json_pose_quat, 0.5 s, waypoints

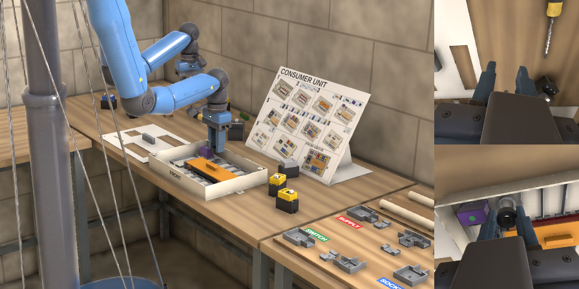R 400 58 60, 0 0 -100, 50 -86 0, 28. L 335 392 143, 0 1 -100, 96 29 0, 33. Base. Camera 196 -2024 850, 9 93 -35, 100 -10 0
{"right": {"position": [0.400, 0.058, 0.060], "rotation": [0.000, -0.965, -0.261, -0.002], "gripper": 0.028}, "left": {"position": [0.335, 0.392, 0.143], "rotation": [0.001, -0.598, -0.802, -0.003], "gripper": 0.033}, "base": [0.000, 0.000, 0.000]}

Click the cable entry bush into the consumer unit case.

{"right": {"position": [0.400, 0.057, 0.044], "rotation": [0.000, -0.965, -0.262, -0.002], "gripper": 0.000}, "left": {"position": [0.336, 0.392, 0.142], "rotation": [0.001, -0.598, -0.802, -0.002]}}
